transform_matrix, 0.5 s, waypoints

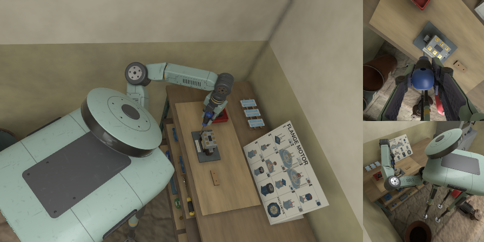R 604 -40 255, 0 0 -100, 14 -99 0, 31. Base. Camera -134 -335 1341, 48 27 -83, 71 -67 19
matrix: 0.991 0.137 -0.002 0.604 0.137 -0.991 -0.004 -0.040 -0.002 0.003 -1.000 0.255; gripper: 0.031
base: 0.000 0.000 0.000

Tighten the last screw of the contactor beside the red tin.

matrix: 0.293 0.956 0.001 0.636 0.956 -0.293 0.001 -0.038 0.001 0.001 -1.000 0.255; gripper: 0.022
